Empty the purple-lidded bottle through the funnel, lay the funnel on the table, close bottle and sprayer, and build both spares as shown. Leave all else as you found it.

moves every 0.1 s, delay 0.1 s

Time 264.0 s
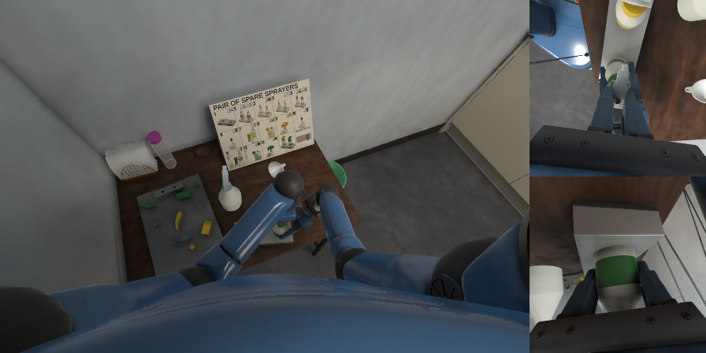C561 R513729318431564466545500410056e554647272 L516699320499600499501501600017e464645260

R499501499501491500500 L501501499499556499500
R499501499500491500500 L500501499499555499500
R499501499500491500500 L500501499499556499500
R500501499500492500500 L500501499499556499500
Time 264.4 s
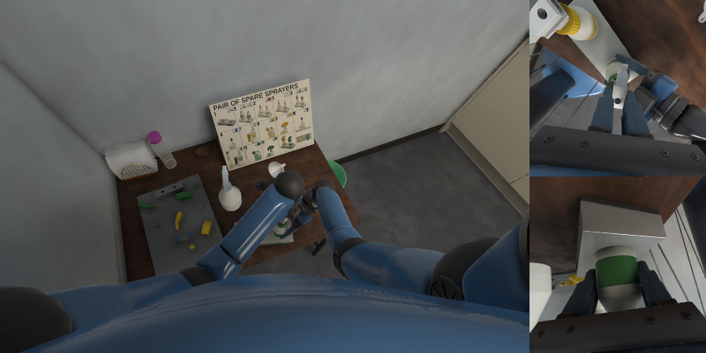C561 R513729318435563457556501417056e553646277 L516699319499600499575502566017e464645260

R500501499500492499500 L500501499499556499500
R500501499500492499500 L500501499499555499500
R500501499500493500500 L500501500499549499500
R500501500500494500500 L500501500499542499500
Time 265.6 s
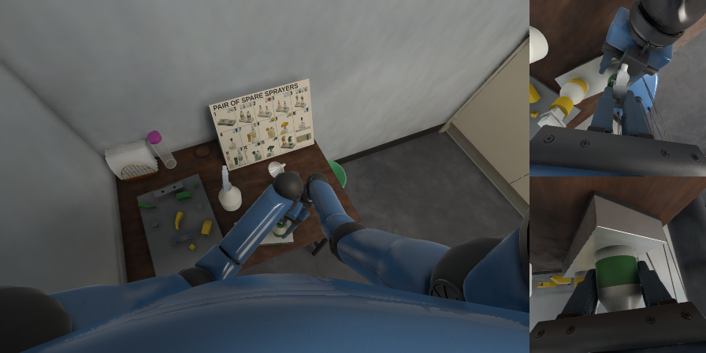C561 R513729317444564447569501428056e551643285 L515699319499600499586500449017e464645260

hold
R500501500500500500500
hold
L500499500
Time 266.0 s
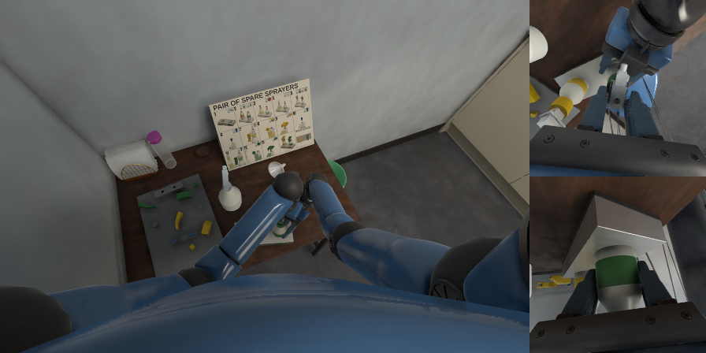C561 R513729317444564447569501428056e551643286 L515699319499600499586500450032e464646259

L500497500
L500495500500499500500
R500501500500501500500 L500493500500493500500
R500501500500502500500 L501492501500484500500
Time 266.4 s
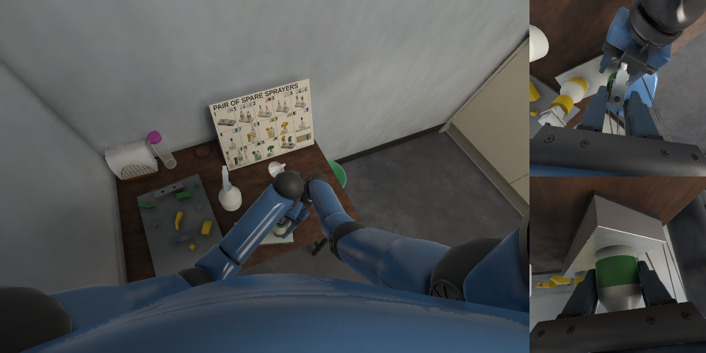C561 R513729317444564447569501428056e551643286 L515698319499600499587500451032e464646259

R500501501500505500500 L501493501500472500500
R500501501500509500500 L501494500500462501500
R500501501500514500500 L500497500500453501500
R499501500500516499500 L501499500501448501500
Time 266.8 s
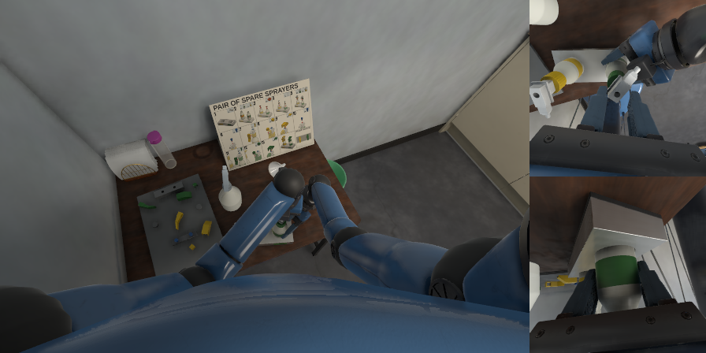C561 R513729318439564453562501422056e552644283 L516695319499600499600501497032e464645260

R499501500499516499500 L501500500501446501500
R499500501499515500500 L500500500500445500500
R500500501500511500500 L500500501500445500500
R500501501500507500500 L500500501500445501500
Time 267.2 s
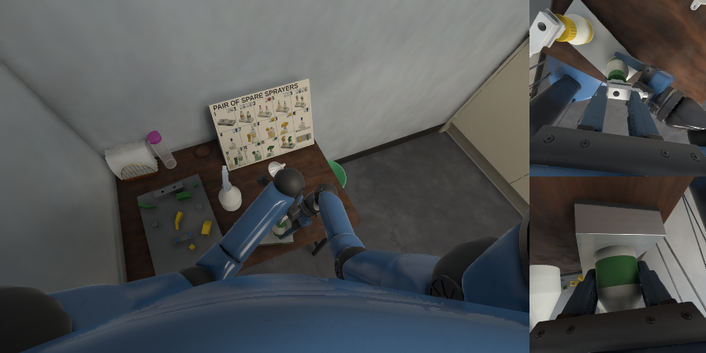C561 R512729318430564468542501409056e554647271 L516695320499600499562501578032e464645260

L500500501500445501500
L500500500501445501500
L500500500501445501500
L500500501500446501500
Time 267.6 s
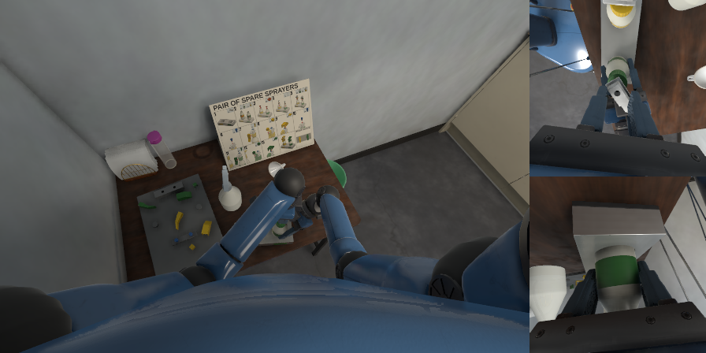C561 R512729318429564470540500408056e554647270 L516695320499600499494501600032e464645260

L499500501500446500500
L499500500501445500500
L499500500500445501500
L500499500500445501500
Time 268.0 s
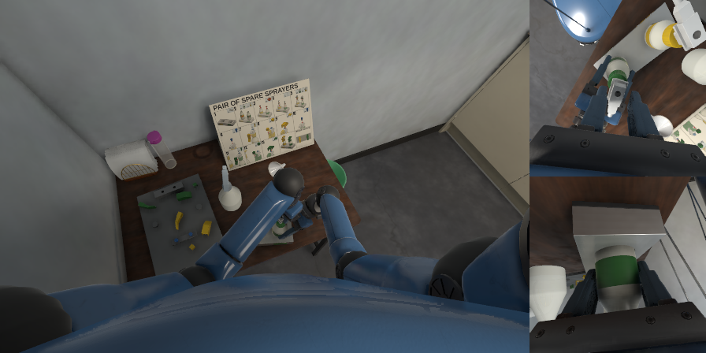C561 R512729318429564470540500408056e554647270 L515695320499600499422500563032e464645260

L500499500501445501500
L499500500501445500500
L499500500500445500500
L499500500500445500500
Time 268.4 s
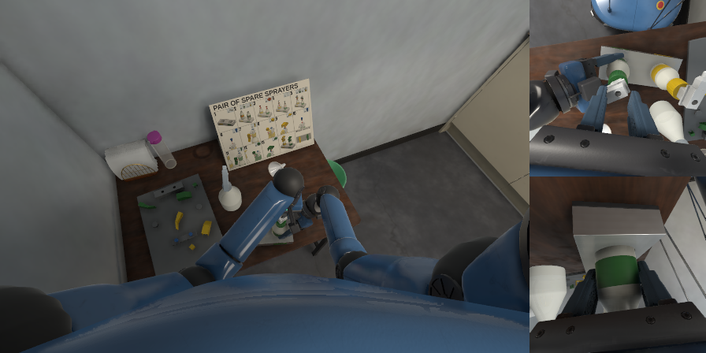C561 R512729318429564470540501408056e554647270 L515695320499600499403499474032e464645260

L500500500501446501500
L500500499501446501500
L500500499500445500500
L500500499500445500500
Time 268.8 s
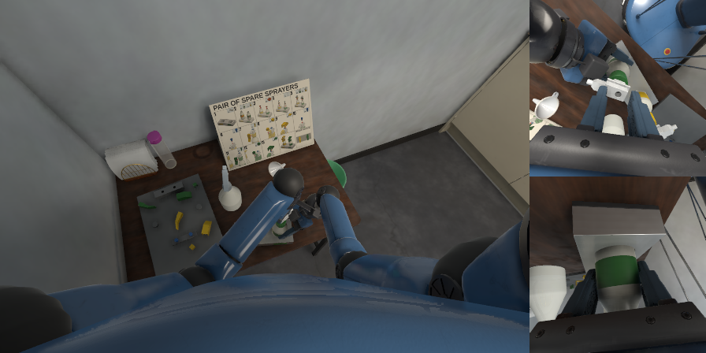C561 R512729318429564470540501408056e554647270 L515695320499600499454499411032e464645260

L500500499500445501500
L500500499500446501500
L501502500501450501500
L501504500501457501500
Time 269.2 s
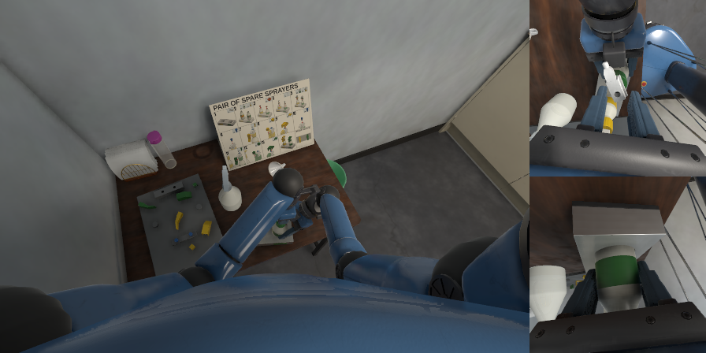C561 R512729318429564470540500408056e554647270 L515696319499600499532499405032e464645260

L500506500500468500500
L500507500500478500500
L500507500500489500500
L500506500500497500468
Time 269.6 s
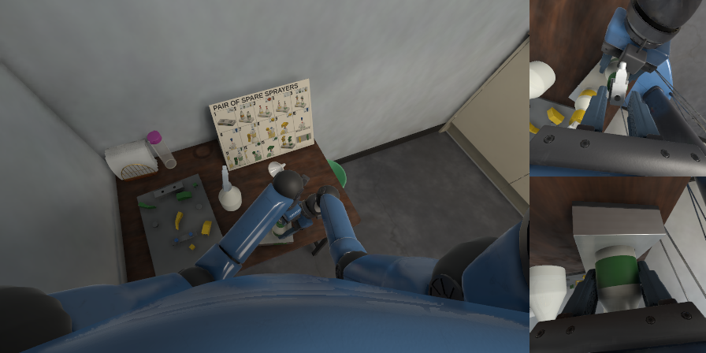C561 R512729318429564470540500408056e554647270 L515698319499600499562499422032e464645260

hold
hold
hold
hold
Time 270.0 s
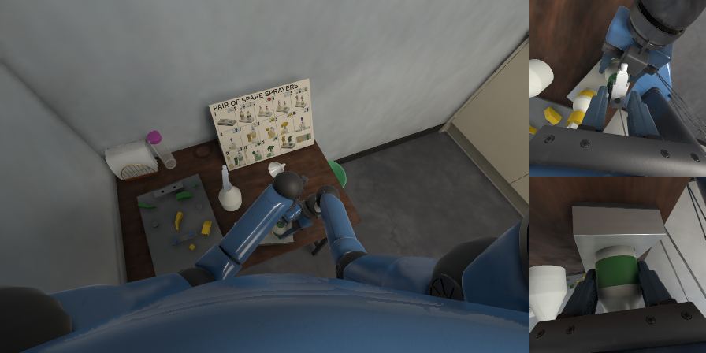C561 R512729318429564470540500408056e554647270 L515699319499600498563499422023e464645260

hold
hold
hold
L500500500500506500500
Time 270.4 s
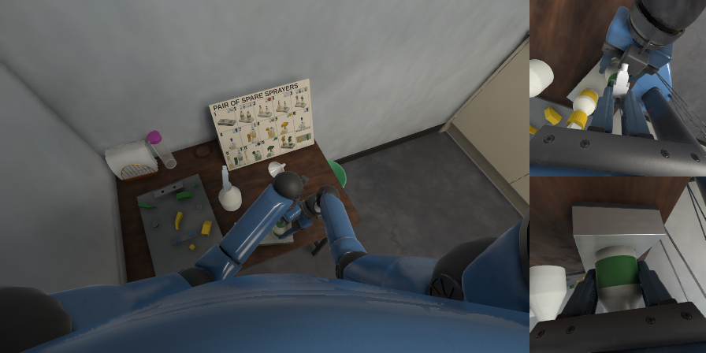C561 R512729318429564470540501408056e554647270 L515699319499600498563499422017e464645260

L500500500500514500500
R500501499500498500500 L500500500500526500500
R500501499500497500500 L500500500500537499500
R500501499500497500500 L500500501500546499500
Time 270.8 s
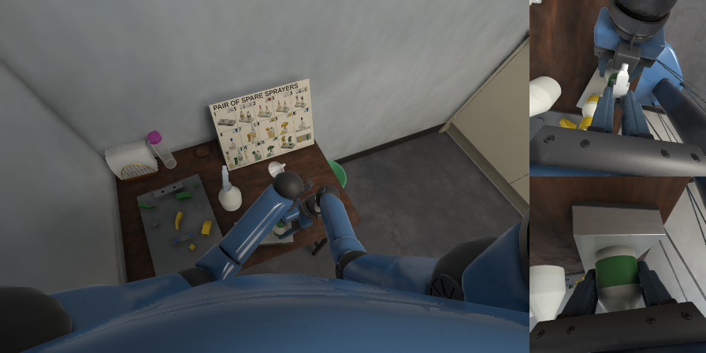C561 R512730318430564468542501409056e554647271 L515699319499600499530499405017e464646260

R500501500500496500500 L500500501500552499500
R500500500500496500500 L500500501500555499500
R500501500500496500500 L500500502499555499500
R500500499500496500500 L500500502499555499500
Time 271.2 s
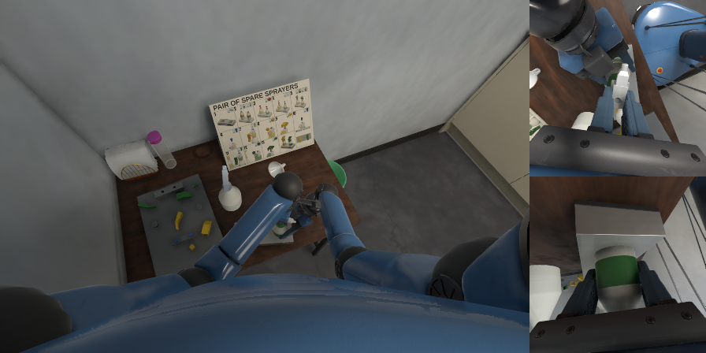C561 R513729318431564465546500411056e554647272 L515699319499600499461499408017e464646259

R500501499501495500500 L501500501499556499500
R500501499501495500500 L501500501500556499500
R500501499501496500500 L501500501500556499500
R499501499501496500500 L501500501499556499500
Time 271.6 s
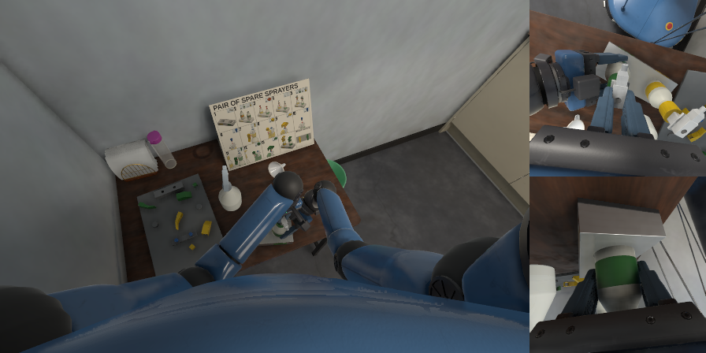C561 R513729318434564460552500414056e554646276 L515699320499600499402499478017e464645260

R499501499501496501500 L501500501499556499500
R499501499501496501500 L501500500499555499500
R499501499501496500500 L501500500499556499500
R499501499501495500500 L501500500499556499500
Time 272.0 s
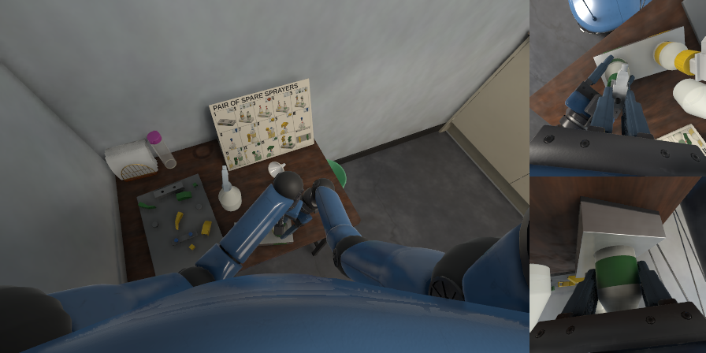C561 R513729318436563457556500417056e553645278 L515700320499600499413500550017e464645260

R499501499501496500500 L500500500499556499500
R499501499501496500500 L500500500499556499500
R499501499501496500500 L501500499499556499500
R499501499501496500500 L501500499500555500500
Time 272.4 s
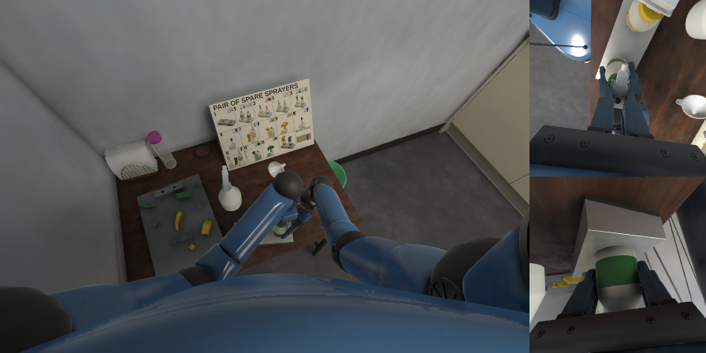C561 R513729318438563453561500420056e553644281 L516700320499600499480501598017e464645260

R499501499501496500500 L500500499500555500500
R499501499500496500500 L500500499499556499500
R500501499500497500500 L500500500499556499500
R500501500500497500500 L500500500500556499500
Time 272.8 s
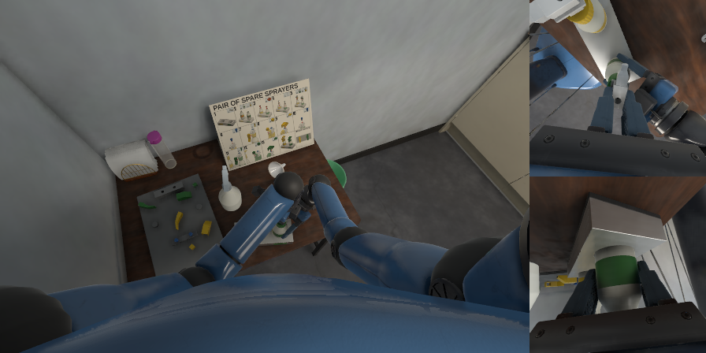C561 R513729317441563451565501424056e552644283 L516700319499600499560502580017e464645260

R500501499500496500500 L500500499500555499500
R500501500500496500500 L500500499500550499500
R500501500500497499500 L500500500500542500500
R500501500500498499500 L500500500500530500500
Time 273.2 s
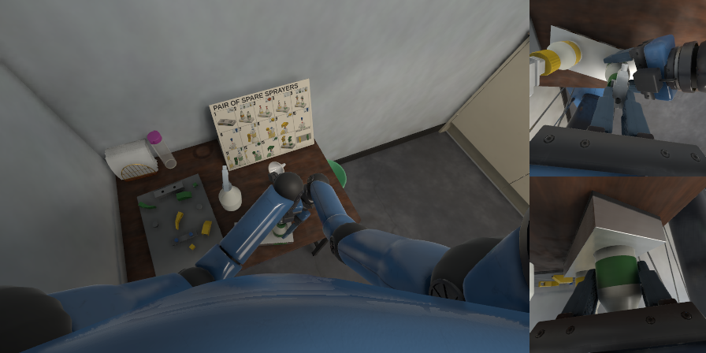C561 R513729317443563448568501427056e552643285 L516700319499600499599501514017e464645260

L500500500500519500500
L500500500500510500500
hold
hold
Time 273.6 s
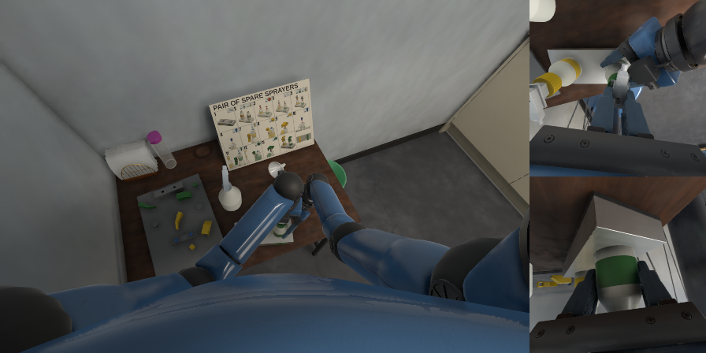C561 R513729317444564447569501428056e552643285 L516700319499600498599501489017e464645260

L500500500500502500500
L500500500500505500500
L500500500500508500500
L500500500500510500500
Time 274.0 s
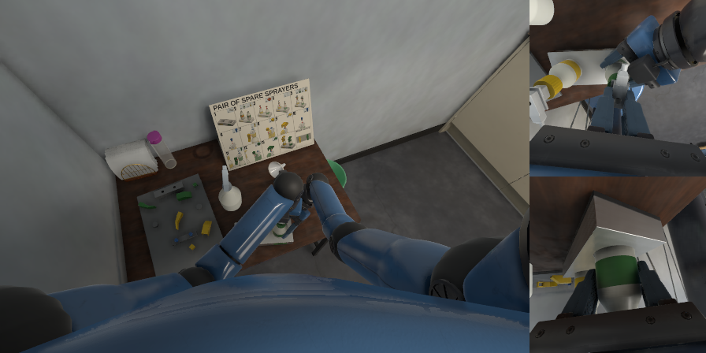C561 R513729317444564447569501428056e552643285 L515700319499600498599501484017e464645260

L500500500500512500500
L500500500500512500500
L500500500500512500500
L500500500500512500500
